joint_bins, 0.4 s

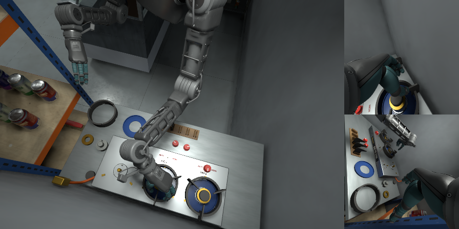R joints 0 10 -22 130 27 -77 -47, 436 -46 294, 41 2 -91, 30 94 15, 96, tips 15 -12 123, 21 106 124, 4 106 125, -13 107 122. L joints 14 13 11 88 -35 -92 103, 520 544 204, 32 22 -92, 42 -90 -7, 44, tips 15 -17 124, 24 -76 125, 6 -76 125, -10 -40 66. Torso joints 531. Base. Camera 500 552 917, -31 -27 -91, -72 70 4

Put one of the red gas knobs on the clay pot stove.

129 128 128 128 128 128 128 255 128 128 128 128 128 128 128 128 128 128 128 128 48 144 143 203 189 154 56 115 128 128 128 128 128 128 128 128 128 128 128 128 128 128 128 128
